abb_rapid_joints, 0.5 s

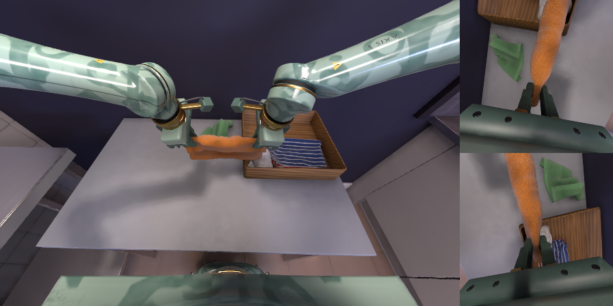R joints 131 26 -125 119 -107 58 -15, 462 -80 998, 29 15 -94, 96 -1 30, 17. L joints 124 36 -118 121 102 -68 14, 467 112 998, 30 -15 -94, -95 0 -31, 16. Torso joints 309. Base. Head 0 52. Camera 153 0 1338, 62 0 -79, 0 -100 0
T_ROB_R: MoveAbsJ [130.8,25.5,-125.5,119.2,-107.1,58.5,-15.5], vmax, fine, tool0;
T_ROB_R: g_MoveTo 16.6;
T_ROB_L: MoveAbsJ [123.6,35.9,-118.0,121.3,102.3,-68.0,13.6], vmax, fine, tool0;
T_ROB_L: g_MoveTo 16.0;
Set_torso [309.0];
Set_base [0.0,0.0,0.0];
Set_head [0.0,52.0];

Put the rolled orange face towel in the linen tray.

T_ROB_R: g_MoveTo 16.5;
T_ROB_L: g_MoveTo 15.9;
Set_base [0.0,-14.6,0.0];
Set_head [0.1,52.0];
